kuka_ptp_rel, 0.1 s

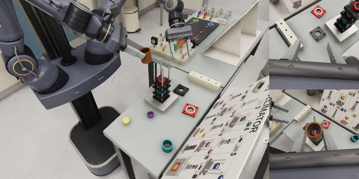R joints -83 31 -51 112 69 18 107, 434 123 273, 52 60 -61, 75 -66 0, 39. L joints 99 39 82 114 -29 32 130, 444 355 136, 58 -40 -71, -57 -82 0, 62. Torso joints 584. Base. Camera 834 -220 630, -56 41 -72, 67 74 -9

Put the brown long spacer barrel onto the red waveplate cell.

R: PTP_REL {A1 1.41, A2 1.95, A3 0.92, A4 -2.17, A5 0.54, A6 0.63, A7 0.33}
R: GRIP(36.2)
